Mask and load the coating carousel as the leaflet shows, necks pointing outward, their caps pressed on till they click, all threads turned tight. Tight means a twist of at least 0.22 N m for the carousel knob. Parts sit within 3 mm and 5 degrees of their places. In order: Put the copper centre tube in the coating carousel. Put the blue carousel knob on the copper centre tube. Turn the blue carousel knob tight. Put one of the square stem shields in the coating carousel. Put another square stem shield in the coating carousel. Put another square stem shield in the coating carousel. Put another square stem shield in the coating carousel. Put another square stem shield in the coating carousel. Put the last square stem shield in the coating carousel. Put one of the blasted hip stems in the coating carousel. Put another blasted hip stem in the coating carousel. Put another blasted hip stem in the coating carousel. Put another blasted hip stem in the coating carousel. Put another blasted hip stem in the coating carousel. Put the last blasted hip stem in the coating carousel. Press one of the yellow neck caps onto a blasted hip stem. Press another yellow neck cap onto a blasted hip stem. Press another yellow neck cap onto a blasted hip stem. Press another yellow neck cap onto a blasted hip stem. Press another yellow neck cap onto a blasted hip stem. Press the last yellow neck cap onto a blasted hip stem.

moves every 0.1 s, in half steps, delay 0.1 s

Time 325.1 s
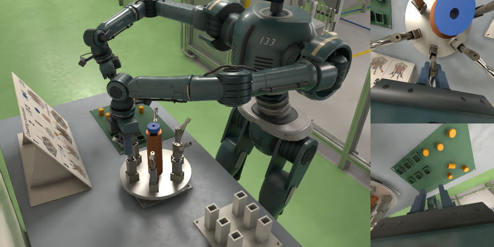C535 R442683564529595506481500598032e469620621 L460685470498600500551501414015e533618454

L500510500
hold
hold
hold
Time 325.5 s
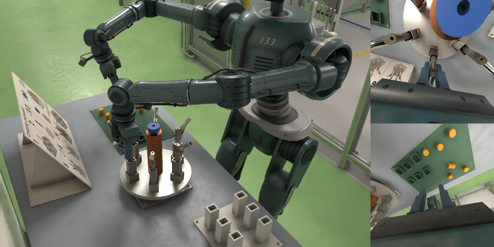C535 R442683564529596505481500598032e469620621 L460687470498600500551501414015e533619454

R506504512502502494504 L500504500500500500515
R514512528502504486500 L500500500
R520538542502508478500 L500482500e500486500
R526562552504510472500 L502456500e502468498
